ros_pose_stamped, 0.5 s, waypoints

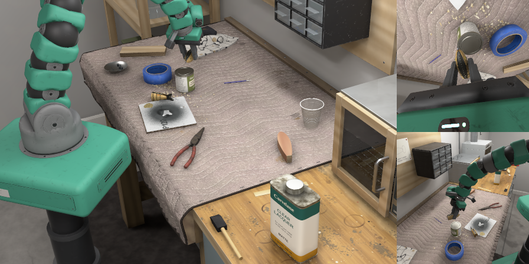R 627 -149 129, 36 1 -93, -6 100 -1, 25. Camera -1072 -898 980, 78 34 -53, 36 -93 -7
pose: {position: {x: 0.6272, y: -0.1494, z: 0.1295}, orientation: {x: -0.028, y: 0.982, z: 0.002, w: 0.184}}
gripper: {position: 0.0248}

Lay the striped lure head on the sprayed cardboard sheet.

pose: {position: {x: 0.4961, y: -0.1370, z: 0.1260}, orientation: {x: -0.169, y: 0.969, z: 0.033, w: 0.175}}
gripper: {position: 0.0181}
